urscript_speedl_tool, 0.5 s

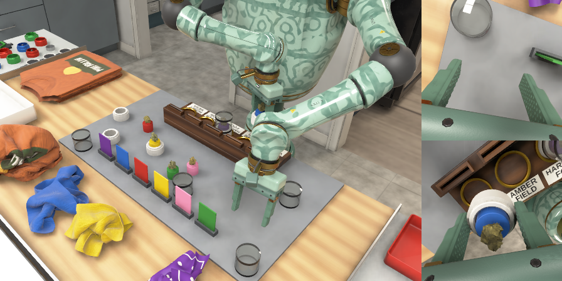R 158 628 937, -1 100 1, -45 -1 89, 55. L 105 688 616, -14 97 -22, -80 2 60, 72. Base. Camera 1646, 1 61 79, 100 -2 0

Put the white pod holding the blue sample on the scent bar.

speedl(in_tool([-0.023, -0.055, 0.159, 0.00, -0.01, 0.13]), a=5) # right
rq_move(135) # right
speedl(in_tool([0.075, -0.080, 0.049, 0.02, 0.04, -0.12]), a=5) # left
rq_move(88) # left
set_base([0.000, 0.000, 0.000])
